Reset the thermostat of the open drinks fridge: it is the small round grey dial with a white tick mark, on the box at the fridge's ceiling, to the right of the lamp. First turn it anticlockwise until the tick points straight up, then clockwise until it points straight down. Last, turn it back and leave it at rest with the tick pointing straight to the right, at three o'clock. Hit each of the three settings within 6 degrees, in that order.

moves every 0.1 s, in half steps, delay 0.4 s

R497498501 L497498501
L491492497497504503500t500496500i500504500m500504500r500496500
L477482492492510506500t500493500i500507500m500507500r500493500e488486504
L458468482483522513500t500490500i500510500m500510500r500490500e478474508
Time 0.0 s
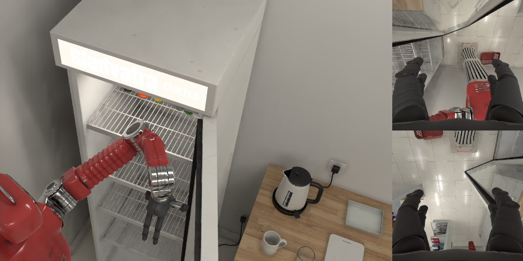C548 R493883365500600500536500593126t518426647i518574647m482574647r482426647e427844320 L498841460500600500464500407126t518574647i518426647m482426647r482574647e478820530

L435456472473534523500t500490500i500510500m500510500r500490500e478476508
L419448465467544529500t500492500i500510500m500510500r500490500e493492502
L415444463464548532500t500494500i500510500m500510500r500490500e505504497
R500496500 L418444468464550532500t500495500i500511500m500511500r500489500
L418444473463552534500t500494500i500511500m500511500r500489500
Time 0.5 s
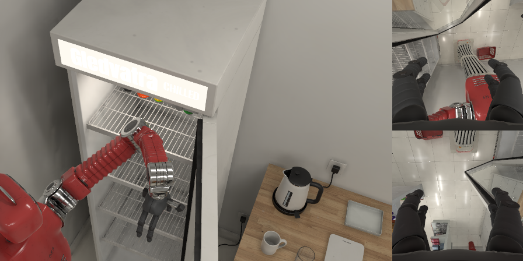C548 R493883365500600500536500593126t518426647i518574647m482574647r482426647e427844320 L488835455487598487449482416107t518561647i518438647m482438647r482561647e475816531

L421446478466552533500t500493500i500511500m500511500r500489500
L422446482465552535500t500492500i500511500m500511500r500489500
L426450488467550535500t500492500i500511500m500511500r500489500
L432452494467550535500t500492500i500512500m500512500r500488500e522520478
L439454501469552536500t500492500i500512500m500512500r500488500e527526471
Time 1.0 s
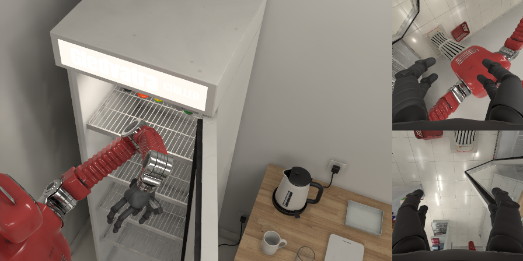C548 R493883365500600500536500593126t518426647i518574647m482574647r482426647e427843320 L467820447451583473429444456081t518551647i518455647m482455647r482545647e478818529

L441456506469554536500t500492500i500510500m500510500r500490500e531532464
L448460512470554539500t500491500i500505500m500505500r500495500
L454462516470552539500t500490500i500504500m500504500r500496500
L461462521472550539500t500489500
L470464528474548540500t500492498i500513496m500513496r500487496
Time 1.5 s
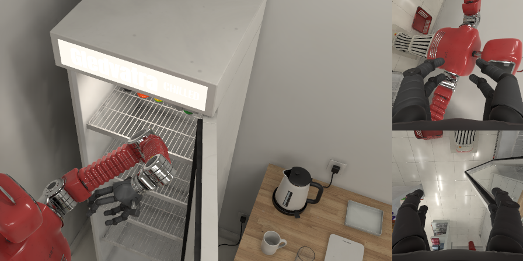C548 R493883365500600500536500593126t518426647i518574647m482574647r482426647e427844320 L451809447422559481440420501054t518540647i518470647m482470647r482530647e484824522

L477466532473550544500t500499500i500501500m500501500r500499500e525540464
L484470535473548544500t500498500i500501500m500501500r500499500e521540467
L493472540475548544500t500500501i500494502m500494502r500506502
L501476547477548545500t500499500
L510478552476548547500i500497500m500497500r500503500
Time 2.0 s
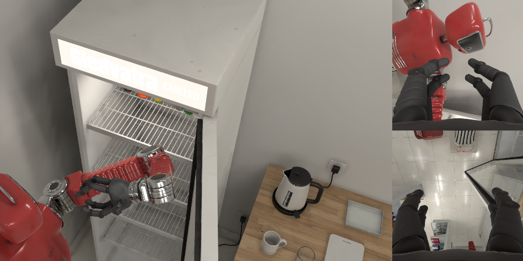C548 R493883365500600500536500593126t518426647i518574647m482574647r482426647e427843320 L442799453404526510480411542031t518527646i518479645m482479645r482521645e491834512

L516480554476546547500
L525484557478546547500e518576453
L530488561480546548500e516600432
L541492566481548551500e511602430
L549494569482548549500e501598433
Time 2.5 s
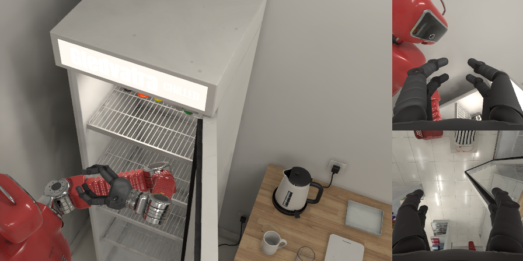C548 R493883365500600500536500593126t518426647i518574647m482574647r482426647e427844320 L444793466412495547535426558037t518526647i518474647m482474647r482526647e496846503

L558500574482548549500e494584437
L562504580480550546500e491570451
L568510586481552544500e490558467
L573514590482552542500e487558464
L577520593483552539500e482558454
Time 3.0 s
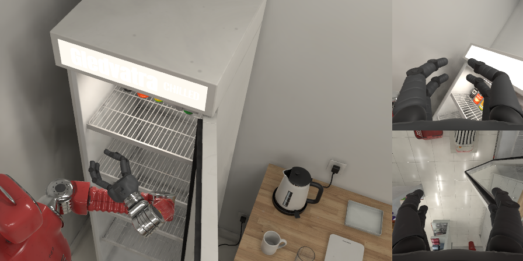C548 R493883365500600500536500593126t518426647i518574647m482574647r482426647e427844320 L456791484445475579581461544037t518526647i518473646m482473646r482527646e498869487

L578526594480554534500e485546463
L578530594480552529500
L578534594481552525500
L573538590481548519500
L567538583482544515500e498514506
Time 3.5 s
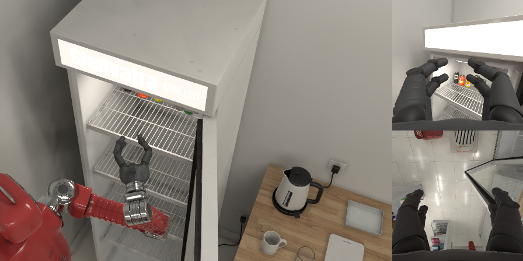C548 R493883365500600500536500593126t518426647i518574647m482574647r482426647e427843320 L478796507495479598600499505037t518526647i518473646m482473646r482527646e494884478

L551530563486534510500
L530520542492522506500
L516510522495512503500
L506504513496506501500
hold
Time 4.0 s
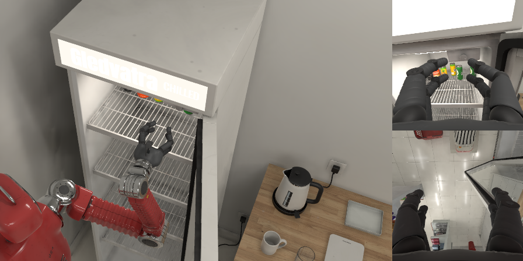C548 R493883365500600500536500593126t518426647i518574647m482574647r482426647e427843320 L498807529537497593592514464037t518526647i518473646m482473646r482527646e493888477

L499498504
hold
hold
hold
hold
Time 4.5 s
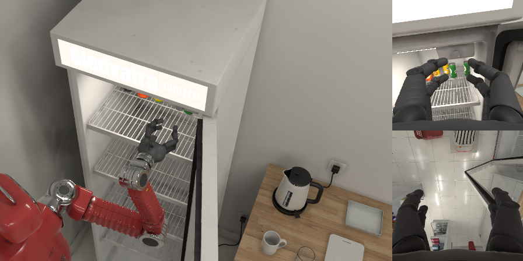C548 R493883365500600500536500593126t518426647i518574647m482574647r482426647e427843320 L501808531541499591591514460037t518526647i518473646m482473646r482527646e493888477

hold
L495496503
L493496502
hold
L496496501
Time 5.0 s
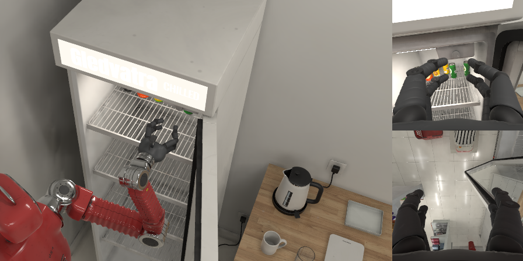C548 R493883365500600500536500593126t518426647i518574647m482574647r482426647e427843320 L501808531541499591591514460037t518526647i518473646m482473646r482527646e493888477

hold
hold
L504498514t500497500i500503500m500503500r500497500
L511498529500498500500t500495500i500505500m500505500r500495500
L518498548498496499500t500495500
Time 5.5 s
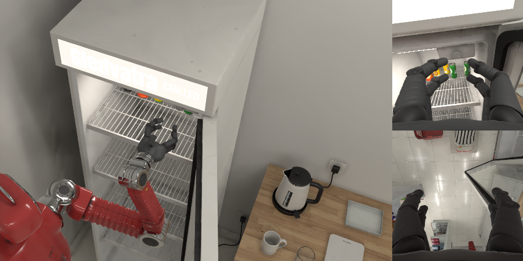C548 R493883365500600500536500593126t518426647i518574647m482574647r482426647e427843320 L500808531541499591591514460037t518526647i518473646m482473646r482527646e493888477

L522500562499494497500t500495500i500505500m500505500r500495500
L524498567499494497500t500495500i500505500m500505500r500495500
L523498563t500499500i500502500m500502500r500498500
L520498555t500493498i500510497m500510497r500490497
L513498544501498498500t500499500i500501500m500501500r500499500e501504534
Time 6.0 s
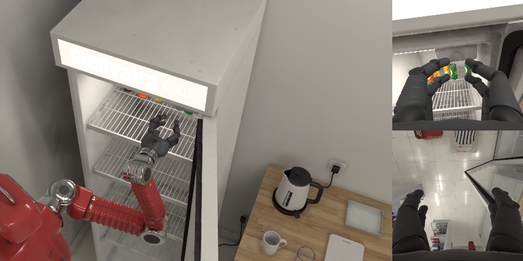C548 R493883365500600500536500593126t518426647i518574647m482574647r482426647e427843320 L504808540538500592592513462026t518521647i518478646m482478646r482522646e494888482

L507496530t500497499i500504499m500504499r500496499
L503496518500500500500t500502501i500497502m500497502r500502502
L501496509i500498501m500498501r500502501
hold
L497498501
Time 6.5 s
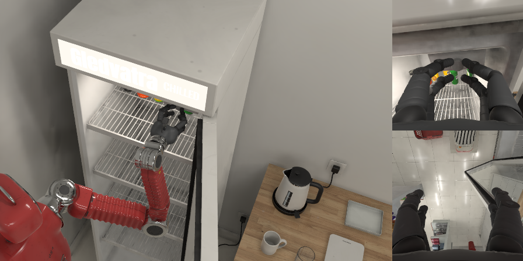C548 R493883365500600500536500593126t518426647i518574647m482574647r482426647e427844320 L509808553536500593593512465015t518516646i518484646m482484646r482516646e495889490

hold
hold
hold
L500498506t500498500i500502500m500502500r500498500
L501500511t500495500i500505500m500505500r500495500
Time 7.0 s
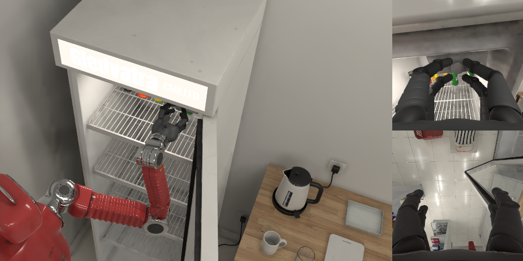C548 R493883365500600500536500593126t518426647i518574647m482574647r482426647e427844320 L509808554536500593593512464018t518517647i518483647m482483647r482517647e495889491

L501500511
L500498506501500498500t500495500i500505500m500505500r500495500
Lt500495500i500505500m500505500r500495500
Lt500495500i500505500m500505500r500495500
Lt500501500i500501500m500505500r500495500
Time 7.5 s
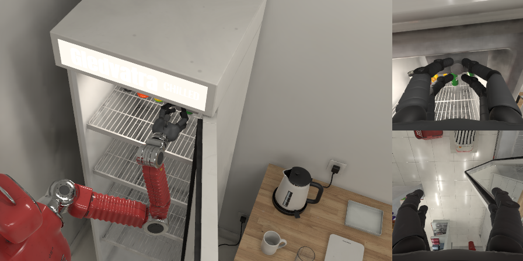C548 R493883365500600500536500593126t518426647i518574647m482574647r482426647e427844320 L510808555536500593593512464011t518513647i518486647m482486647r482514647e495889492

Lt500501500m500501500r500495500
Lt500496498i500505498m500504498r500497498
L497498501t500493498i500507498m500505498r500496498
Lm500505498
Lt500496499i500506498
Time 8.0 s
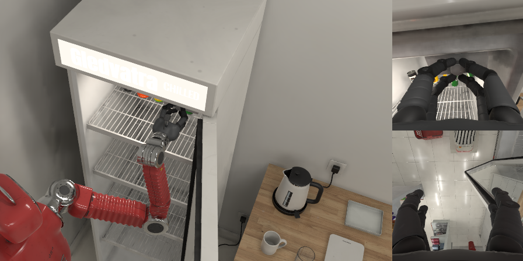C548 R493883365500600500536500593126t518426647i518574647m482574647r482426647e427844320 L510808555536500593593511464005t519511647i518489647m482491647r482509647e494889492

Lr500496498
Lm500504498
L497498501499500497500
L497498501492500480500
L497498501484500461500
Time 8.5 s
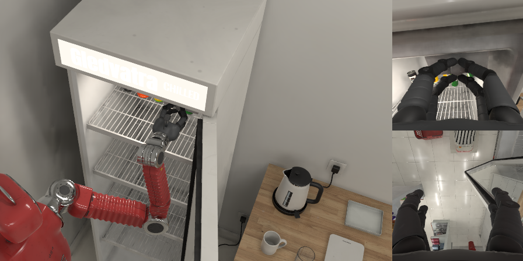C548 R493883365500600500536500593126t518426647i518574647m482574647r482426647e427844320 L510808555536499593593511464001t519508647i518491647m482492647r482508646e494889492

L497498501473500434500
L497498501467500415500
L497498501463500403500
L498498499465500404500e496496467
L497498501461500401500
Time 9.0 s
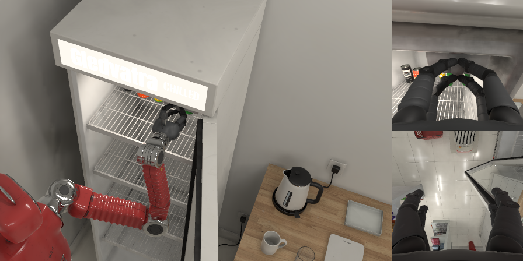C548 R493883365500600500536500593126t518426647i518574647m482574647r482426647e427844320 L510808556536500593590475465000t519507647i518492646m482493646r482507646e494888488

L497498501463500403500
L498498499463500403500
L497498501463500403500
L497498501463500403500
L496498501465500408500e496492475
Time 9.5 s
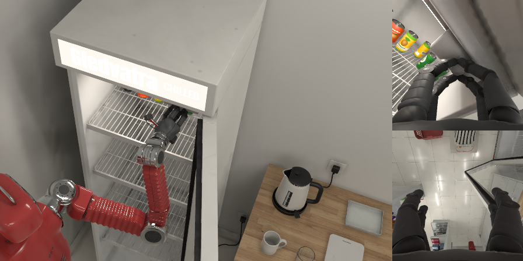C548 R493883365500600500536500593126t518426647i518574647m482574647r482426647e427843320 L510808555536500593544412483000t519507647i518492646m482493646r482507646e494886478

L497498501472500427500
L497498501480500451500
L496498501489500475500
hold
hold
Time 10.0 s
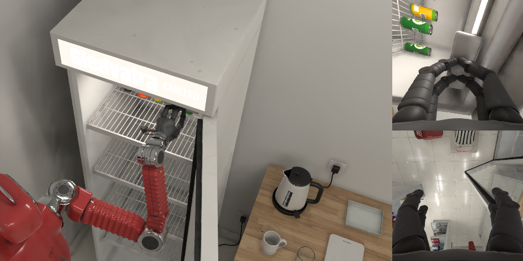C548 R493883365500600500536500593126t518426647i518574647m482574647r482426647e427844320 L510808555536500593464408514000t519507647i518492646m482493646r482507646e493884471

L496498501508500520500
L496498501516500541500
L497498501526500568500
L497498501532500587500
L496498501537500597500e505514535
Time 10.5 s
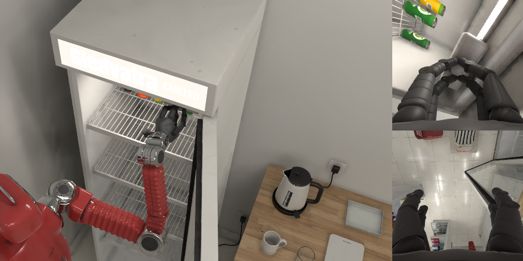C548 R493883365500600500536500593126t518426647i518574647m482574647r482426647e427844320 L510808555536500593462409515000t519507647i518492646m482493646r482508646e493884470

L497498501539500599500
L497498501537500597500
L496498499537500597500
L497498501537500597500e503512541
L497498501539500599500
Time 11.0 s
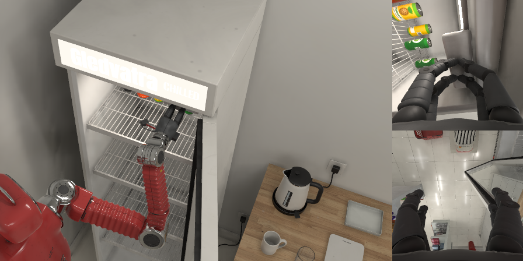C548 R493883365500600500536500593126t518426647i518574647m482574647r482426647e427844320 L510808556536500593541410484000t519507647i518492646m482493646r482508646e494886477

L498498499539500599500
L498498499538500601500
L498498499538500601500
L498498499537500599500e499506546
L498498499537500599500
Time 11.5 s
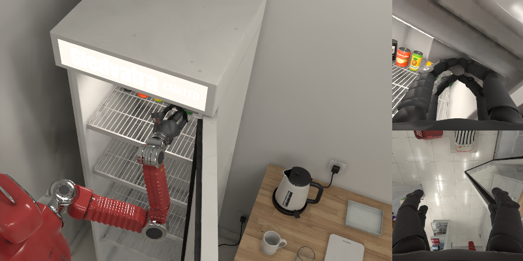C548 R493883365500600500536500593126t518426647i518574647m482574647r482426647e427844320 L510808555536500593590472466000t519507647i518492646m482493646r482508646e494888487

L497498501537500597500
L498498499537500597500
L498498499536500594500e496502551
L497498501528500575500
L497498501519500551500
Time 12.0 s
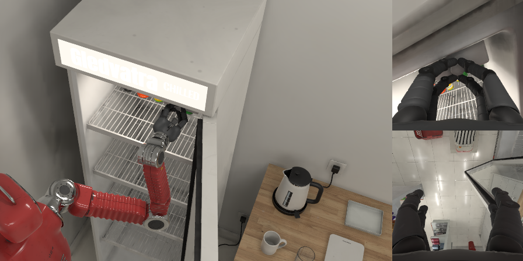C548 R493883365500600500536500593126t518426647i518574647m482574647r482426647e427843320 L510808555536500593575560472000t519507646i518492647m482493646r482507646e494889498

L498498499508500526500
hold
hold
L498498499494502481500
L498498499485500461500
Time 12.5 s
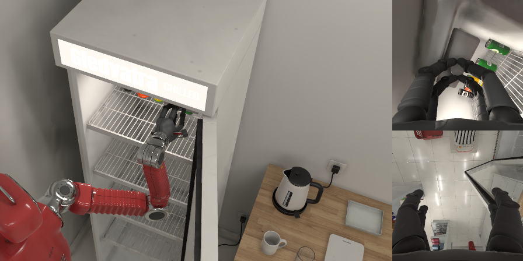C548 R493883365500600500536500593126t518426647i518574647m482574647r482426647e427844320 L510808556535500594529595489000t519505646i518491647m482494645r482508646e493889507

L498498499475500437500
L497498501470500420500
L497498501465500408500
L497498501466500406500e501502460
L497498501465500408500
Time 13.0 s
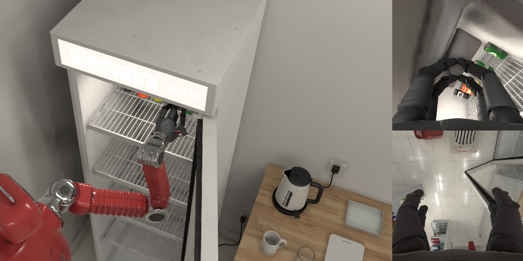C548 R493883365500600500536500593126t518426647i518574647m482574647r482426647e427843320 L510808555536500593550584481000t519506646i518491647m482493646r482507646e494889502

L497498501464500406500
L497498501465500408500
L497498501467500415500
L497498501474500432500e498498474
L497498501482500454500
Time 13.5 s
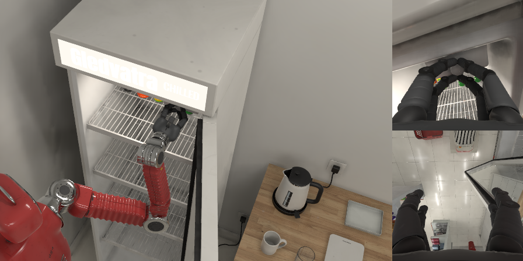C548 R493883365500600500536500593126t518426647i518574647m482574647r482426647e427844320 L510808555536500593593505464000t519506646i518492647m482493646r482507646e495889491

L497498501491500476500
hold
hold
L492498491r500497499
L488498479t499514505i500489504m500488505r500512505
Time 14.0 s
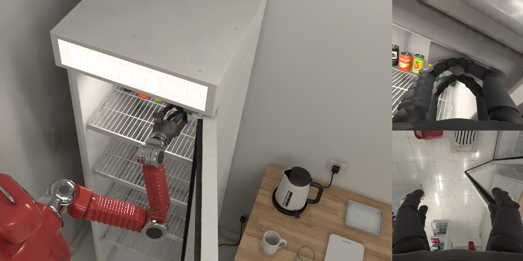C548 R493883365500600500536500593126t518426647i518574647m482574647r482426647e427843320 L510808555536500593585459467000t519506646i518492646m482493646r482507646e494888485

L481498456t499545507i500458506m500457507r500543507
L473498436t499559502i500438501m500437501r500561501
L466498430500502500500t500547495i500447495m500447495r500553495
L466498430500504500500t500528492i500470493m500470493e492500461
L464498431500504500500t500512496
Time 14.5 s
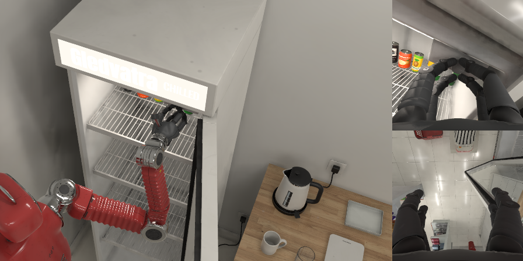C548 R493883365500600500536500593126t518426647i518574647m482574647r482426647e427843320 L508808551536500593585459467030t519524652i518479651m482479651r482521651e494888482

L464498437500504500500
L472498453500504500500
L482498471t500499500
L491498489
hold
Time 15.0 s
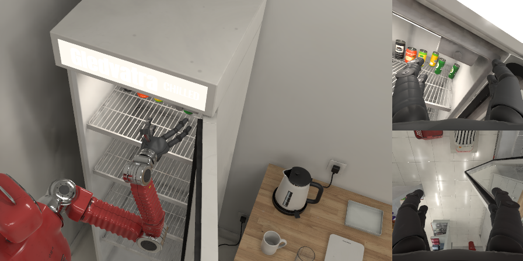C548 R493883365500600500536500593126t518426647i518574647m482574647r482426647e427843320 L499808532540499592584459463126t518575647i518427647m482427647r482574647e491889471

hold
hold
hold
hold
L497498501
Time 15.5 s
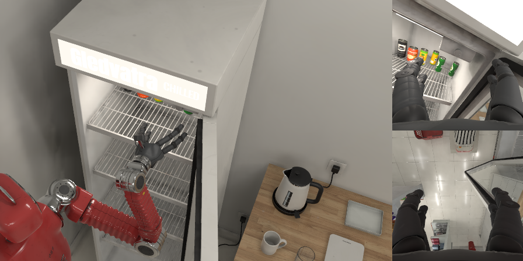C548 R493883365500600500536500593126t518426647i518574647m482574647r482426647e427843320 L498808529540499592583459463126t518574647i518426647m482426647r482574647e491888468

hold
hold
hold
hold
hold
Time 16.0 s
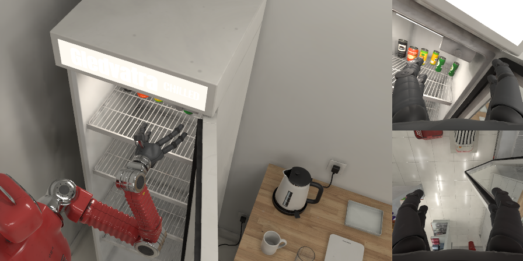C548 R493883365500600500536500593126t518426647i518574647m482574647r482426647e427843320 L498808529540499592583459463126t518574647i518426647m482426647r482574647e491888468

hold
hold
hold
